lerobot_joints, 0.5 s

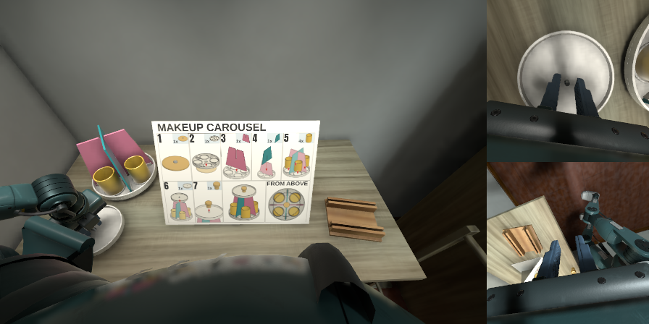R joints 104 93 -102 119 -75 90 -79, 317 -377 241, -7 25 -97, -97 -25 0, 25. L joints 99 109 -140 121 -134 62 112, 209 504 36, 3 25 -97, 99 -14 0, 24. Torso joints 460. Base. Head 19 48. Camera 104 26 586, 63 22 -74, 33 -95 0
{"right_j1.pos": 104.1, "right_j2.pos": 93.4, "right_j3.pos": -102.0, "right_j4.pos": 118.9, "right_j5.pos": -75.2, "right_j6.pos": 89.5, "right_j7.pos": -78.7, "right_grip.pos": 23, "left_j1.pos": 99.1, "left_j2.pos": 109.3, "left_j3.pos": -139.8, "left_j4.pos": 121.4, "left_j5.pos": -133.6, "left_j6.pos": 62.4, "left_j7.pos": 111.7, "left_grip.pos": 22, "t1.pos": 459.6, "forward.pos": 0.0, "left.pos": 0.0, "turn_left.pos": 0.0, "pan.pos": 19.0, "tilt.pos": 48.0}

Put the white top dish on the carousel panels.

{"right_j1.pos": 104.2, "right_j2.pos": 93.4, "right_j3.pos": -101.9, "right_j4.pos": 118.9, "right_j5.pos": -75.1, "right_j6.pos": 89.7, "right_j7.pos": -78.7, "right_grip.pos": 23, "left_j1.pos": 97.3, "left_j2.pos": 107.6, "left_j3.pos": -139.8, "left_j4.pos": 121.0, "left_j5.pos": -134.4, "left_j6.pos": 61.3, "left_j7.pos": 113.9, "left_grip.pos": 0, "t1.pos": 458.5, "forward.pos": 0.1, "left.pos": 0.1, "turn_left.pos": 0.0, "pan.pos": 19.1, "tilt.pos": 48.0}
